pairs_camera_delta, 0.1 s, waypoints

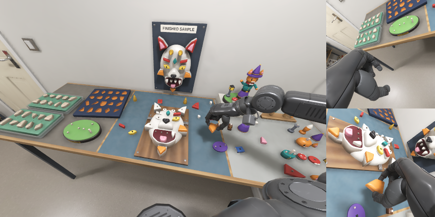R 226 77 524, -1 74 67, -76 -44 48, 16, tips 15 25 124, 15 68 125, 6 45 63, -10 43 56, -22 42 51. L -489 223 229, -1 74 68, 35 64 -69, 24, tips 15 -20 124, 15 -74 125, 6 -44 74, -10 -40 66, -21 -39 59. Base. Camera 551, 1 -74 -68

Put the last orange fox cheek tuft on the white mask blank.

R: position x=-73 y=-15 z=+17 rotation rx=+0.3 ry=+11.2 rz=+10.3 grip=-15 thumb thumb_x=+0 thumb_y=+8 thumb_z=-1 index index_x=+2 index_y=-9 index_z=-2 middle middle_x=+0 middle_y=+0 middle_z=+0 ring ring_x=+0 ring_y=-1 ring_z=+0 little little_x=+1 little_y=-2 little_z=+2 | L: position x=+0 y=+0 z=+0 rotation rx=-0.2 ry=+0.0 rz=+0.0 thumb thumb_x=+0 thumb_y=+0 thumb_z=+0 index index_x=+0 index_y=+0 index_z=+0 middle middle_x=+0 middle_y=+0 middle_z=+1 ring ring_x=+0 ring_y=+0 ring_z=-1 little little_x=+0 little_y=+0 little_z=+0 | base forward=+0 left=+0 turn_left=+0.0
